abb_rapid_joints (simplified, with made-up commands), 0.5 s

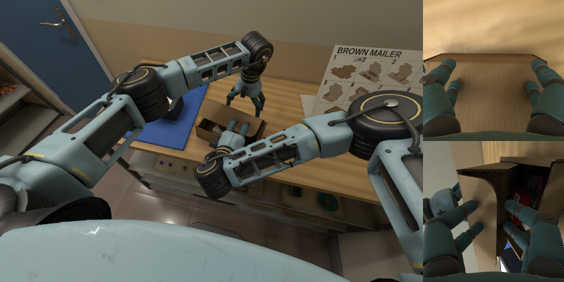R joints 89 1 -116 117 25 -114 -50, 440 4 1009, 91 -17 -37, -36 9 -93, 37, tips 18 -30 131, 19 23 131, -19 23 131, -19 -24 131. L joints 81 3 -78 55 -107 89 -55, 582 0 981, 10 -3 -99, -26 -97 0, 104, tips 18 60 131, 19 -60 131, -19 -60 131, -19 60 131. Torso joints 739. Base. Head 14 57. Camera 122 16 1425, 52 13 -84, 24 -97 0
T_ROB_R: MoveAbsJ [89.5,1.4,-115.6,117.3,24.8,-113.7,-50.3], v10, fine, tool0;
T_ROB_R: g_MoveTo 36.6;
T_ROB_R: Set_thumb [18.5,-29.5,130.5];
T_ROB_R: Set_index [18.6,23.3,130.7];
T_ROB_R: Set_middle [-18.6,23.0,131.0];
T_ROB_R: Set_ring [-18.6,-23.6,130.5];
T_ROB_L: MoveAbsJ [81.0,2.9,-78.5,54.7,-107.3,88.8,-54.7], v10, fine, tool0;
T_ROB_L: g_MoveTo 103.7;
T_ROB_L: Set_thumb [18.4,60.0,131.2];
T_ROB_L: Set_index [18.6,-59.9,131.1];
T_ROB_L: Set_middle [-18.6,-59.9,131.1];
T_ROB_L: Set_ring [-18.6,60.1,131.2];
Set_torso [738.8];
Set_base [0.0,0.0,0.0];
Set_head [13.7,57.3];

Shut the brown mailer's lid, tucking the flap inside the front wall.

T_ROB_R: MoveAbsJ [88.1,0.3,-113.0,112.7,33.8,-110.3,-50.2], v50, fine, tool0;
T_ROB_R: g_MoveTo 21.8;
T_ROB_R: Set_thumb [18.5,-22.2,129.4];
T_ROB_R: Set_index [18.6,14.8,127.6];
T_ROB_R: Set_middle [-18.6,14.6,127.8];
T_ROB_R: Set_ring [-18.6,-14.4,127.8];
T_ROB_L: MoveAbsJ [80.0,4.0,-78.8,57.0,-107.6,88.5,-53.7], v20, fine, tool0;
T_ROB_L: g_MoveTo 104.3;
T_ROB_L: Set_index [18.6,-59.9,131.4];
T_ROB_L: Set_middle [-18.6,-60.2,131.3];
T_ROB_L: Set_ring [-18.6,60.4,131.5];
Set_torso [740.1];
Set_base [0.1,-0.1,0.0];
